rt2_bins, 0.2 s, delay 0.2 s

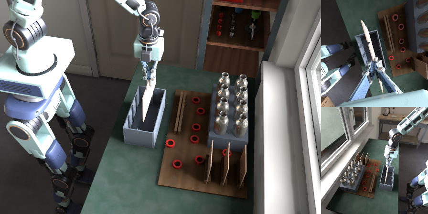R 449 53 252, 1 -3 -100, 100 2 1, 2. Base. Camera 669 -811 1101, -13 65 -75, 98 21 1

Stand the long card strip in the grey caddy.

0 127 127 124 127 127 128 255 128 128 128
